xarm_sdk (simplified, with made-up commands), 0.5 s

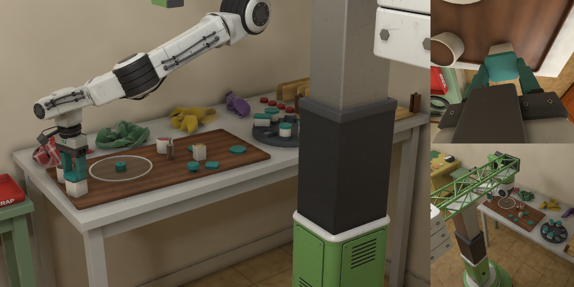R 580 455 75, 0 0 -100, -94 -35 0, 54. Base. Camera -1069 922 810, 80 -47 -37, -51 -86 -3
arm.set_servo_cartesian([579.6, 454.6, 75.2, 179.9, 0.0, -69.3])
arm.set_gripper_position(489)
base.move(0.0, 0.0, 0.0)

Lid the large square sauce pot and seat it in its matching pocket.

arm.set_servo_cartesian([579.3, 454.4, 50.0, 180.0, 0.0, -69.7])
arm.set_gripper_position(390)
base.move(0.2, 0.2, 0.0)
